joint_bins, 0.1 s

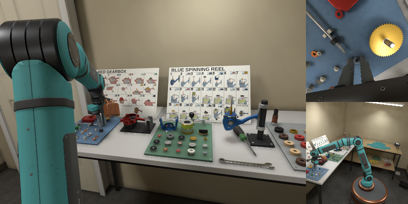R joints -27 19 95 0 66 141, 737 342 14, 0 0 -100, 91 -40 0, 14. Base. Camera -18 -216 430, 89 31 -33, 31 -95 -7

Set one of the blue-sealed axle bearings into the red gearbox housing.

129 126 127 127 131 130 1 128 128 128
